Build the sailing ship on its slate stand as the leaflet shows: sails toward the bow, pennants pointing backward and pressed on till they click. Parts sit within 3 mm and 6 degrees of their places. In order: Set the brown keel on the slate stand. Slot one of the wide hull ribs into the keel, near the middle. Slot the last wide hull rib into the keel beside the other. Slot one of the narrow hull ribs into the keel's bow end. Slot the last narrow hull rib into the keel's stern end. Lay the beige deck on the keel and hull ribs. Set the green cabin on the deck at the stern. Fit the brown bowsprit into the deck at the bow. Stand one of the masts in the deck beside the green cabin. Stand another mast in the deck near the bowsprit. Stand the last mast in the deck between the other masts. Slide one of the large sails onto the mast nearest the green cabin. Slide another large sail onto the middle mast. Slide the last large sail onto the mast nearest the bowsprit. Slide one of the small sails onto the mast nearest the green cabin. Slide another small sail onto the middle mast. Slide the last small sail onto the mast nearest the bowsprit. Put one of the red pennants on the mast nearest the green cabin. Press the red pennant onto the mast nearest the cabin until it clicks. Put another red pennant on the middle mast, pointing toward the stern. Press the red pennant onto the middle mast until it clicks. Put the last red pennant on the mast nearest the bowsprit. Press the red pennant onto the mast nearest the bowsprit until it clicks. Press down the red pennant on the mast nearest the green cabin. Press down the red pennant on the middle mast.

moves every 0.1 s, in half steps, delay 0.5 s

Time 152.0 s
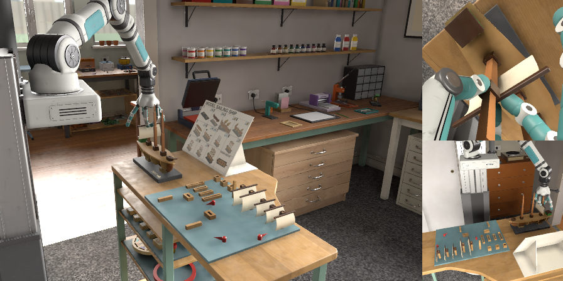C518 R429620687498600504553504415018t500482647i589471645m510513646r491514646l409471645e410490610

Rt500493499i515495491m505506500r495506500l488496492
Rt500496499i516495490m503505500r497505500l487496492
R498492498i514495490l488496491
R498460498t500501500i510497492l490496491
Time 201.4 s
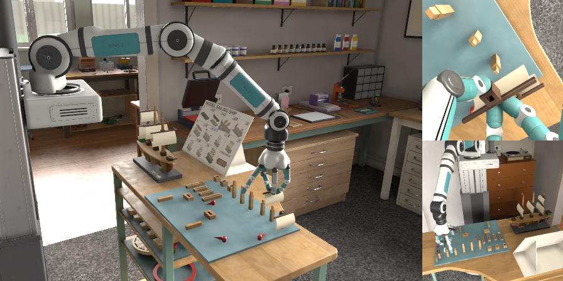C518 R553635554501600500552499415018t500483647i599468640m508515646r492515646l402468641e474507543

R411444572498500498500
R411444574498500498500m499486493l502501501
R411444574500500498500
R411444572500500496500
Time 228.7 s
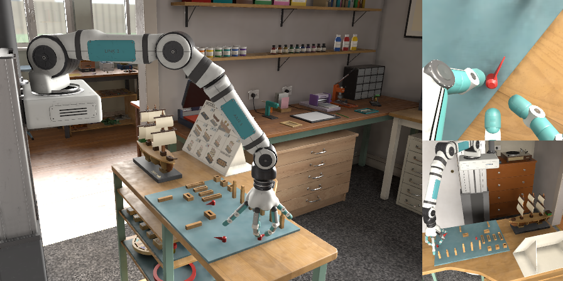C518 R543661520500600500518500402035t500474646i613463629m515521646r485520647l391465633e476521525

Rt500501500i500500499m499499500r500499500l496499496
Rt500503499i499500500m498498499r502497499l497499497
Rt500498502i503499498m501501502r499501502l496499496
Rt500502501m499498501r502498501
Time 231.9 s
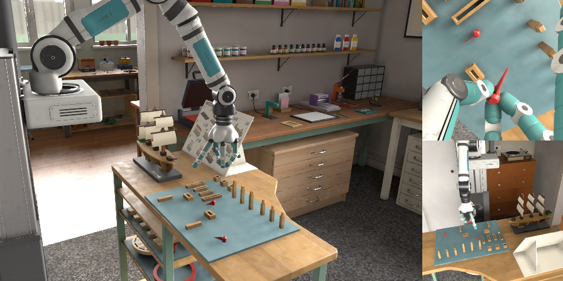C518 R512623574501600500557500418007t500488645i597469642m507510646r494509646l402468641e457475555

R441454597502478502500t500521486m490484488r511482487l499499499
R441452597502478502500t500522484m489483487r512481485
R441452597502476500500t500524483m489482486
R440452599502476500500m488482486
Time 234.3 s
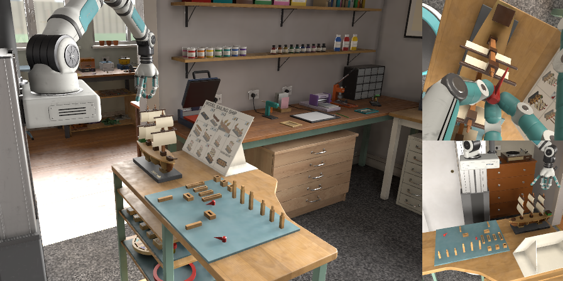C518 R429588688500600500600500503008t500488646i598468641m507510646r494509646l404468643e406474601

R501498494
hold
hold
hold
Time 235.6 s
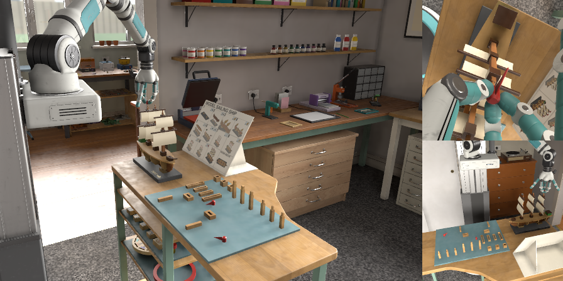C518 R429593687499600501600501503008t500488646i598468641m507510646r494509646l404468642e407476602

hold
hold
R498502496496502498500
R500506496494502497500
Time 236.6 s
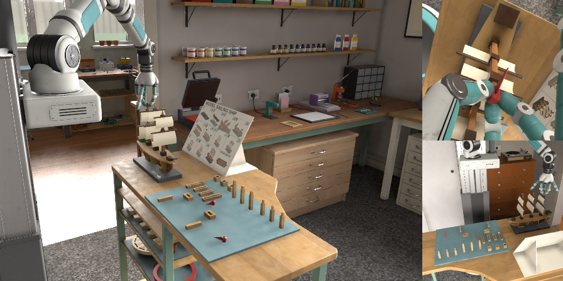C518 R429596687500600499600500502008t500488646i598468641m507510646r494509646l404468642e407478604

Rt500514492m493490493r507488492
Rt500505497m497496498r503495497l499500499
Rt500499500i501500500m500501500r500501500l499500500
hold
Rm501501500r500501500l498499499
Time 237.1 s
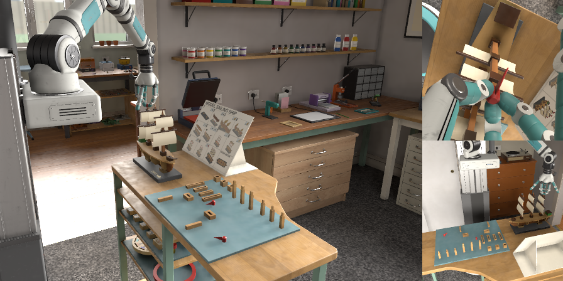C518 R429597687500600499600500502008t500488646i598468641m507510646r494509646l403468642e407479604

Rt500500499r500501499
Rt500498499m501501499r499502499l499500499
Rm501502499r498501499
R498496496m501501500
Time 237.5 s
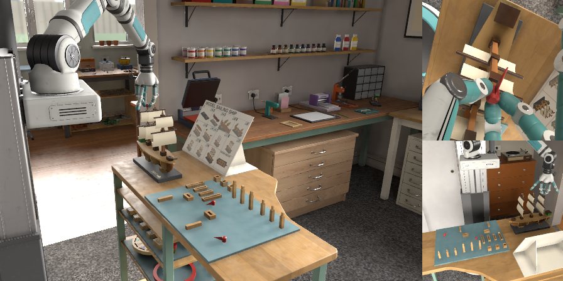C518 R429597687500600499600500502011t500486646i598468641m508511646r493510647l404469643e407479604

R498478498t500500501i504498497r498502501l494498496
R498462498504500500500t500500501i509497493l491497494
R498466498t500499501i510497492m500500501l487496491
Ri509497492l490497493
Ri507498494l489496491
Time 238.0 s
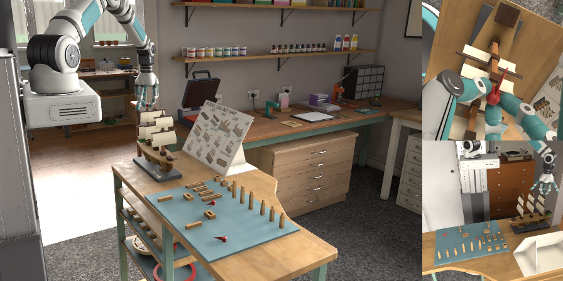C518 R429597687500600499600500502014t500485645i598468641m509512645r492512646l405469643e407479604

hold
Rt500501500i503499497m499499500r501499500l493498494
Rt500505500m497496500r503496500
hold
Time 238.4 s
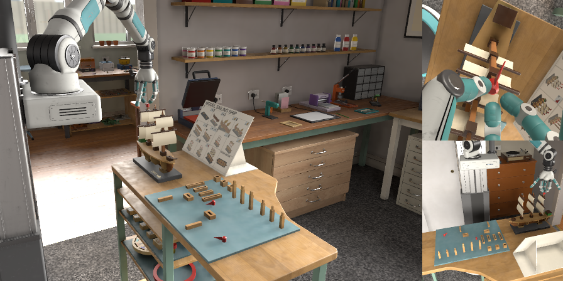C518 R428591687500600500600500502017t500484646i607465635m510513646r490514647l398467639e407475602

Rt500505500m497495500r503495500
Rt500505500m497495500r503495500
Rt500505500m496495500r504495500
Rt500505500m495494502r505494502
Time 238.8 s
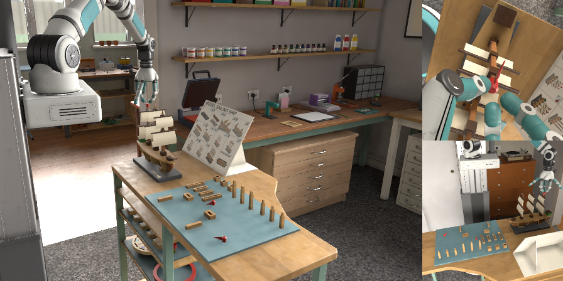C518 R429591687500600500600500502017t500483647i612464630m510513647r490514647l390464632e407475602

Rt500504500m495495501r505495501
Rt500507496i499500501m493493494r507493493l501500500
R500502496t500515490i497501503m486484489r513484489l503501502
R500508496t500520486i494502505m484481486r516482486l507502506
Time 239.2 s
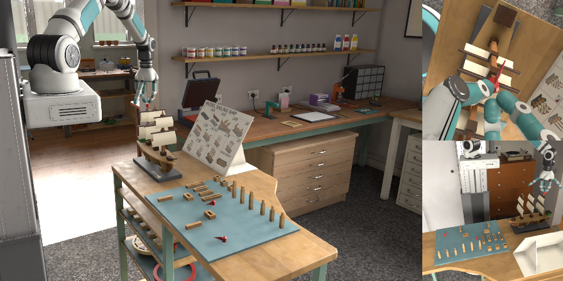C518 R429591687500600500600500502006t500489647i613464629m507509647r493509647l388464630e407475602

R498512498t500512493i494502505m488487492r512487493l510503508
R498514498t500504498i494502505m493494496r507494496l510503507
R498516496i494502505l503501502
R499522494t500505497i495502504m492493495r508493495l497499497
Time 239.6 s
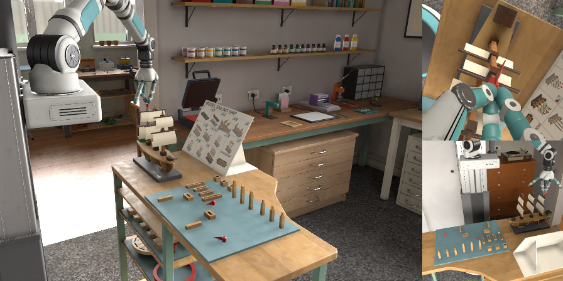C518 R429591687500600500600500502000t500494647i613464629m506505651r494505650l388464630e407475602

R499526494t500507497i495501503m491492495r508493495l495498496
R499532494t500507496i498501501r509492494l497499498
Rt500508496m490491494
Rt500503498i502499499m492493495r507494495l500500499
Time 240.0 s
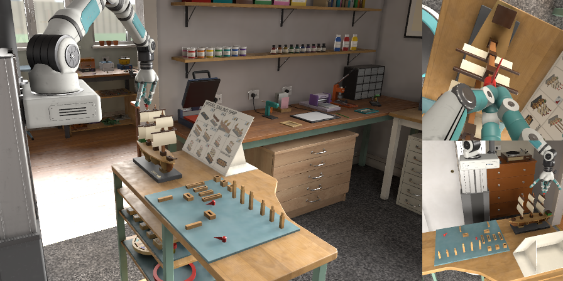C518 R429593688500600501600500502000t500496646i606465634m506504650r494504650l400467640e407476603

R501522492i504499498l498499498
R501512492
R501504492i503499498l497499498
R499494494t500505498
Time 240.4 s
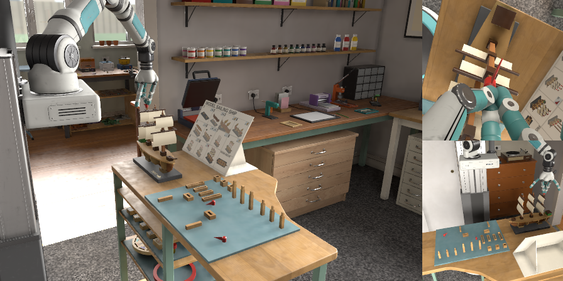C518 R429593688500600501600500502000t500497645i601467638m506505651r494504650l397467638e407477603

R499484494t500507497i500500499m491493495r508494495
R499478494t500509496i499500500m491493495r509493495l501500500
R501480494t500510494i499500501m490492494r509493494l501501501
Ri499500501r510492494l502501501
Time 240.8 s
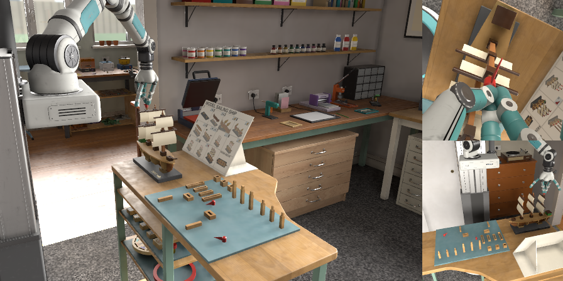C518 R429593688500600501600500502000t500495645i604466636m506504650r494504650l396466636e407477603

Rt500510494l501501501
R498498498t500512493i498501502m488490493r511490493l502501501
Rt500511494i495502504m489491494r510491494l505501503
Rt500503498i494502504m494497497r506498497l506502504
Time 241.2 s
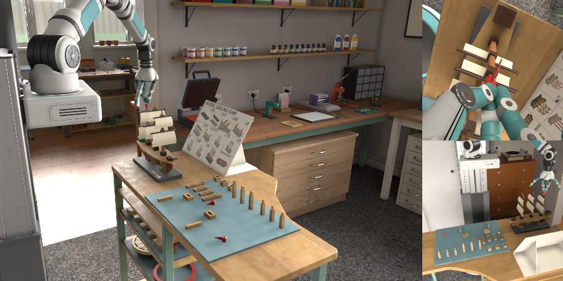C518 R429591687500600500600500502000t500494647i604466636m506503650r494503650l395466636e407475602

Ri497501502m494498497l504501503
R498498496t500502498r506498497l501500501
Rl499500499
Ri501499499r505499498l498499499
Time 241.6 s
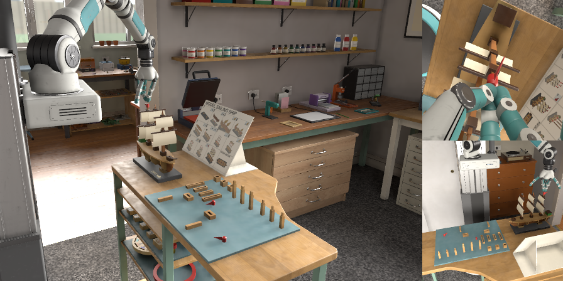C518 R429590687500600500600500502000t500494647i604466637m506503650r494503650l397467637e407475602

Ri501499499r505499498l498499499
Rt500503498i501499499m494499498l498499499
R506490478500492500500t500502498i502500498m495500498r505500498l498500499
R523478444500476500500t500496499i506498496m499505500r500506500l495499496
R542470414500460500500t500489500i510497492m504512500r499508497l490497492
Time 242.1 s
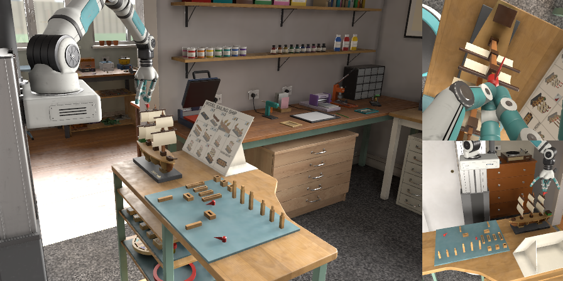C518 R429590687500600500600500502000t500493647i600468640m506503650r494503650l401468639e406475602

R552478394500450500500t500487501i510497492m503511496r497511496l489496491
R555488389500448500500t500491501r496510497
R553496386500450500500i506498494m504508498r495510499
R553502386500454498500i504499496r496506501
R553512387498460498500i503499497r498503501
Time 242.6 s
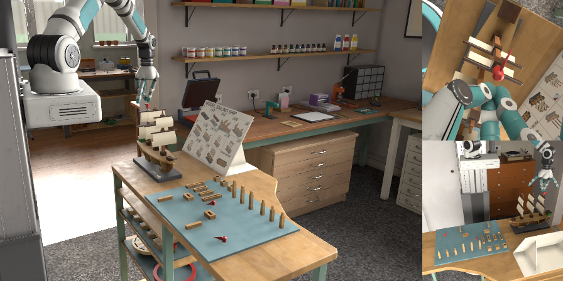C518 R431588683500600500600500510000t500492646i602467638m506503650r494503650l398467638e407471599

R555520389498468500500t500501500m501501500
R552530392498476500500i502499498r500499500
R552540394498486500500m500499500
R550548396498492500500
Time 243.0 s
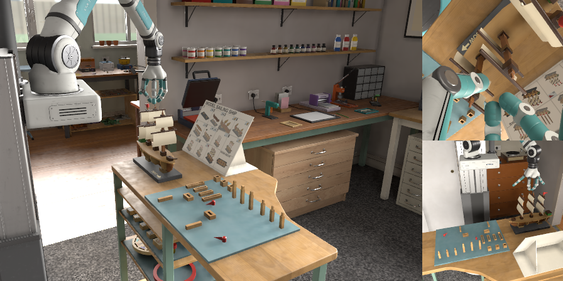C518 R442585660499600501589500545019t500480647i609465633m509513646r490514646l387463629e411459585

R548552396i504499496
R548554398m499499500r501499500
R548554398500500498500
R548554398
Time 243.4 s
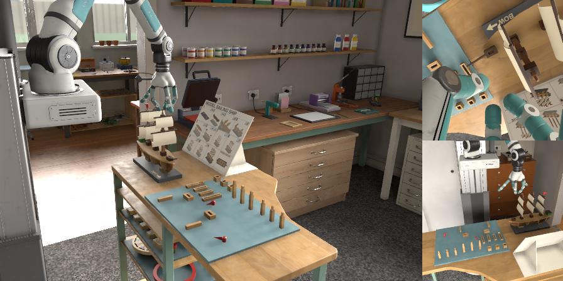C518 R454590637500600501576500565024t500481647i609465633m512516647r488517647l387463629e416454576

R548554398
R548554400
R548556400
R548556398500498498500
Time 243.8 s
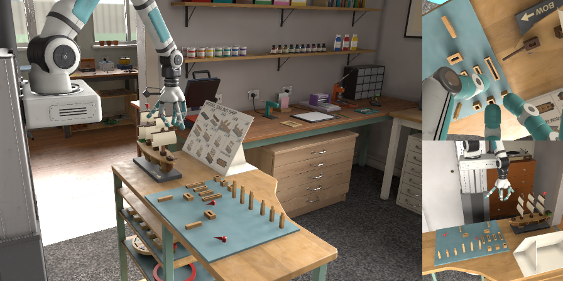C518 R465601615499600500573501568022t500481647i609465633m511516647r489516647l387463629e425456571

R550554398
R550554398
R548554400
R550556400
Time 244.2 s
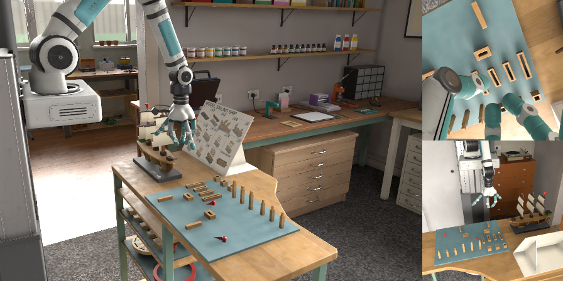C518 R475613594499600500573500568021t500481647i609465632m511515647r489515647l387463629e437460566

R550556400
R550554398498498498500
R548554398
R548554400
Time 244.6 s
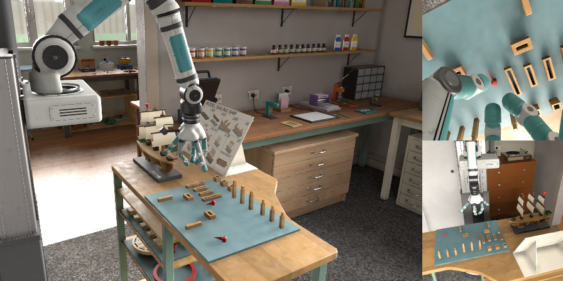C518 R486625573499600501572500569021t500481647i609465632m511515647r489515647l387463629e450468557

R547554402
R550554400
R547556404498500500500
R542560414
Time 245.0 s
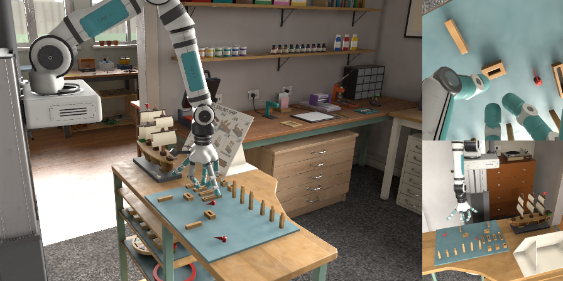C518 R497637552500600501572500570021t500481647i609465632m511515647r489515647l387463629e462479545

R530550435
R513524467
hold
hold
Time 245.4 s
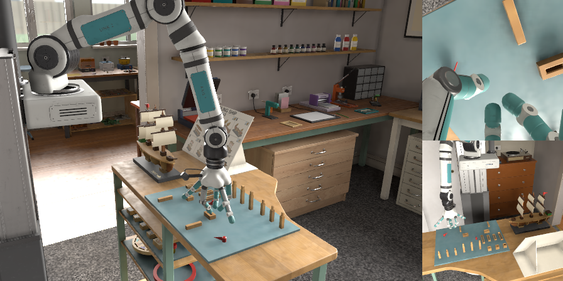C518 R507650531500600501572500570021t500481647i609465632m511515647r489515647l387463629e470492530

hold
hold
hold
R500500504
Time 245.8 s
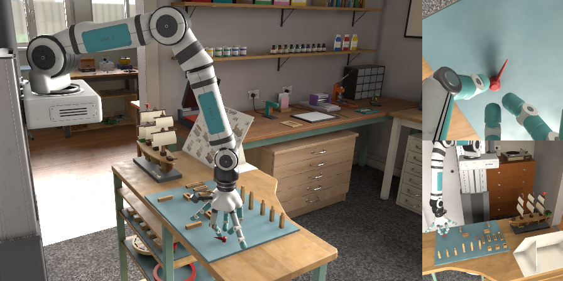C518 R514660517499600500571500570021t500481647i609465632m511515647r489515647l387463629e473504521

hold
hold
hold
R498514502
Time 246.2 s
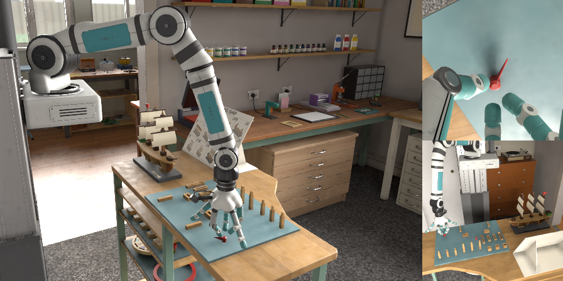C518 R514659517500600500571500570021t500481647i609465632m511515647r489515647l387463629e473503522

R500530502
R498532502
R500520500
R498510500
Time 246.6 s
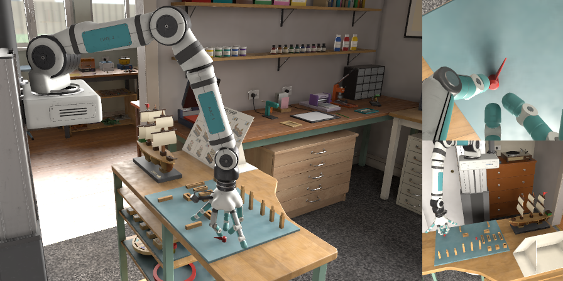C518 R514660517500600500571500570021t500481647i609465632m511515647r489515647l387463629e473504522

hold
hold
hold
Rt500503500m498497500r502496500
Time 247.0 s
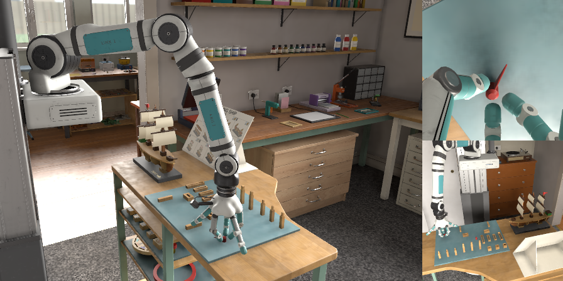C518 R514665518500600500571500570021t500481647i609465632m511515647r489515647l387463629e474508522

Rt500505500m497496500r503495500
Rt500505500m497496500
Rt500505500m497495500r504495499
Rt500505500m497495500r504495499
Rt500501499m499499499r501498499
Rt500510493i502499498m494492493r506492493l502501502
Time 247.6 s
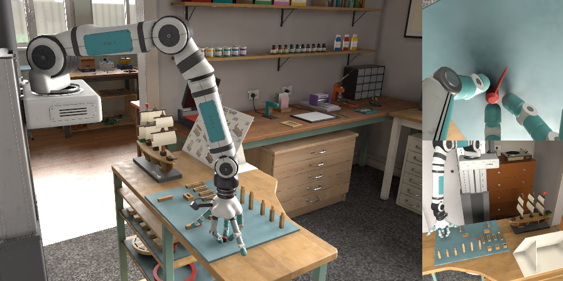C518 R514666518500600500571500570020t500481647i609465632m511515647r490515647l387463629e474510522

Rt500520486i499500501m489485487r511485487l505502504
R498498500t500526482i496501503m486481484r514481484l507503506
Ri494502504m487482485l506502505
R498484502t500524483i494502505l506502505
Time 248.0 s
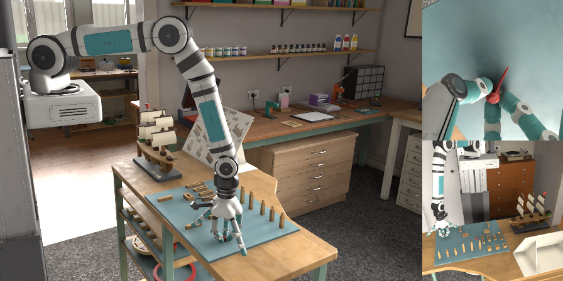C518 R514666518500600500571500570011t500486648i609465632m508511648r492510648l387463629e474510522

R498464502i494502504l506502505
R488444523i494502504l506502504
R468436561i497501502l506502504
R453434592l507502504
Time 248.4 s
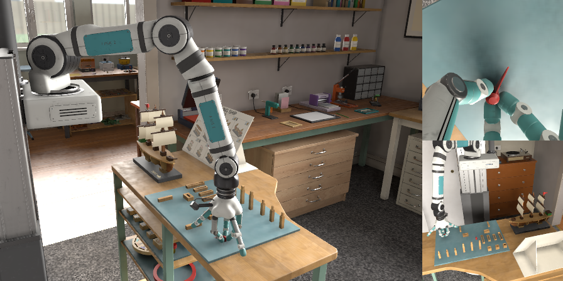C518 R514666518500600500571500570007t500488646i608465634m507509646r493509646l391465633e474510522

R448436602500502500500l507502504
R448436602
R448436600i503499498l506502503
R450438600
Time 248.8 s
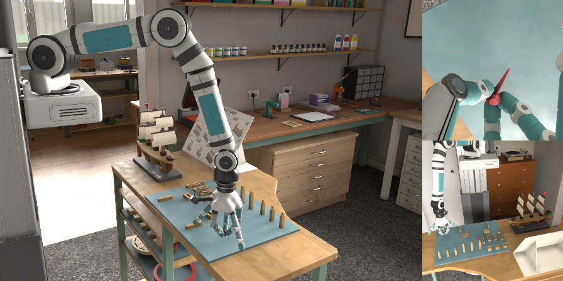C518 R514660519500600500572500570007t500488646i599468641m507509646r493509646l398467638e473503523

R450438600
R448438602
R448438602502502502500
R448438600
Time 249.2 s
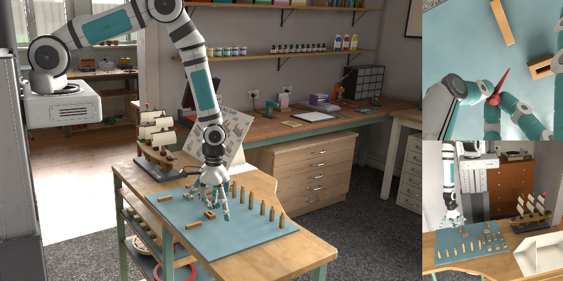C518 R504646540500600499572500569007t500488646i597469642m507509646r493509646l406469643e468488537

R450436600
R450436600502500500500m486483485r514483486l501500501
R450438600
R450438600
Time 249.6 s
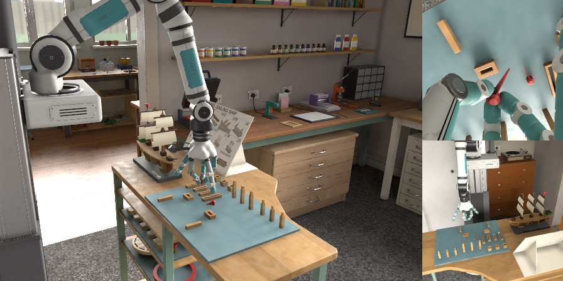C518 R493633562500600499572500569007t500488646i597468642m507509646r493509646l410471644e458475552

R450438600502502502500
R451436598
R453436598
R452438600502504500500
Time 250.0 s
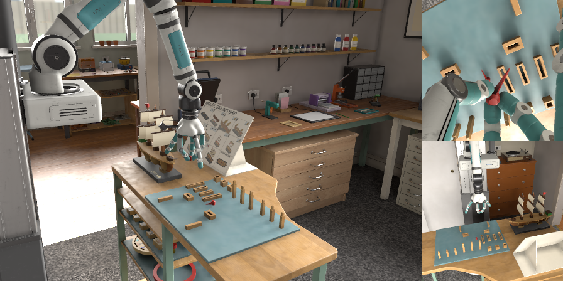C518 R482620583500600500573500568007t500488646i598468642m507510646r493509646l410471645e444465562

R450440602502508502500
R448444604502514502500
R448448604502522502500
R448454606502532502500
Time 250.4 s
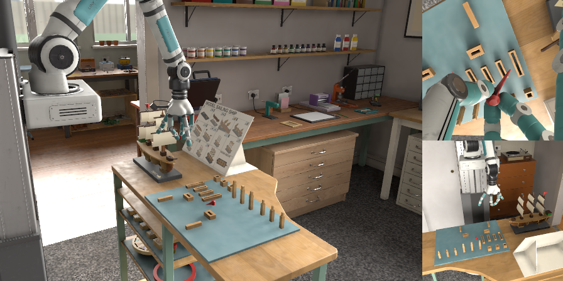C518 R471607605500600500574500568007t500489645i598468642m506510646r493509646l410471645e430458569

R448460608502542502500
R446466607502550502500
R444468607504556502500
R448480600504554502500m488481485l500500499
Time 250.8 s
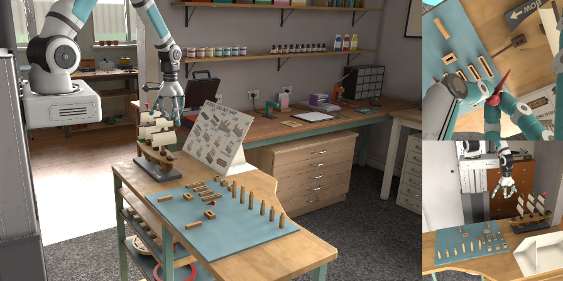C518 R459593630500600500579500562007t500489645i598468642m506510646r493509646l411471645e418455575

R456500582504548502500
R471510555502532502500
R488506523502514502500
R498498502502504500500
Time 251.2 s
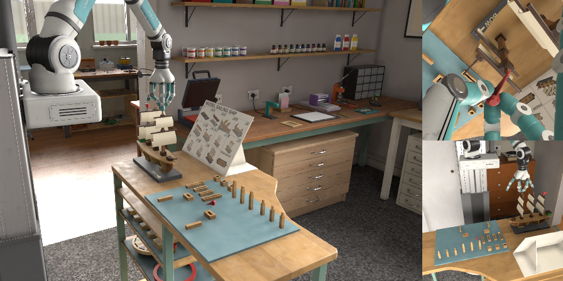C518 R448585653499600501594501533007t500489645i598468642m506510646r493509646l411471645e412458583

hold
Rm486482485l500500501
R498504496504498498500
R499516494507492495500
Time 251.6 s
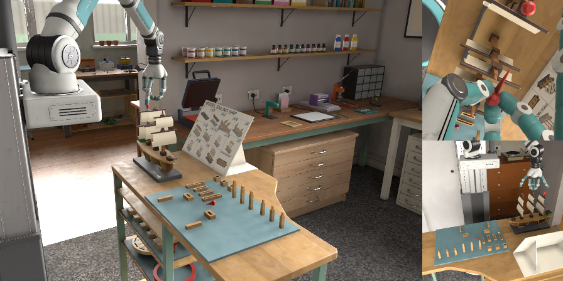C518 R440585669499600502600501505007t500488645i598468642m507509646r493509646l411471645e411463590

R499518494507492493500
R499514494504496496500
R498510496
R498512496
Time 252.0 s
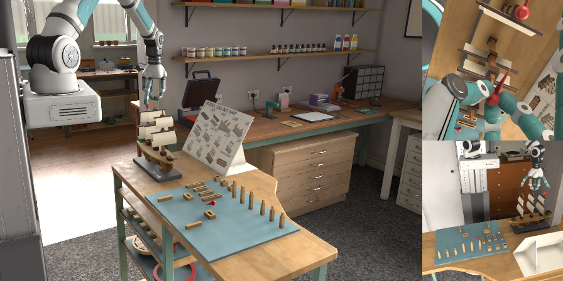C518 R440585669499600502600501503007t500488645i598468642m507509646r493509646l410471645e411463590

R498508498
hold
hold
hold
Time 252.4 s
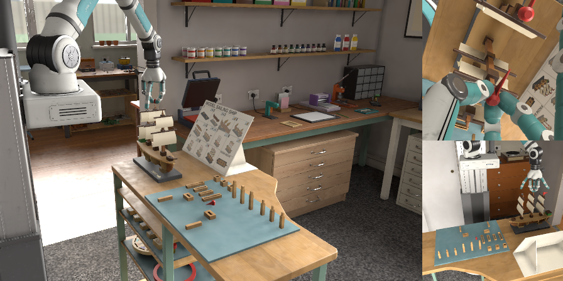C518 R440588669502600506600498507007t500488645i598468642m507510646r493509646l411471645e410463590

hold
hold
R501498494
hold
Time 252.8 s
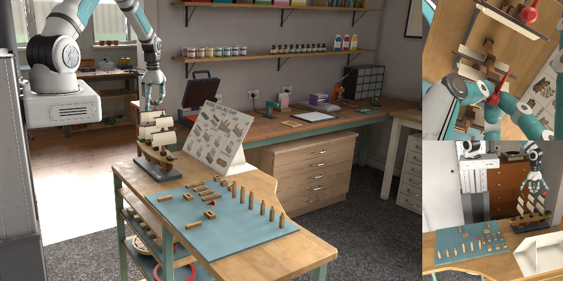C518 R440590669502600506600498507007t500489645i598468642m507510646r493509646l411471646e411463590

R499498494
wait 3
R500500498
R500502498
R498504496500498500500
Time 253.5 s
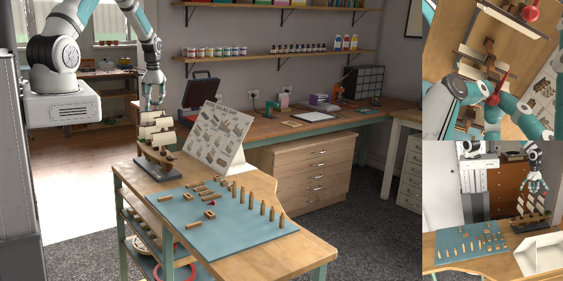C518 R440590669502600506600498507007t500488645i598468642m507510646r493509646l411471646e411463590

R498504496
Rm486482485r515483486l499500499
hold
hold
Rt500512493i501500499m492490493r508491493l501500500
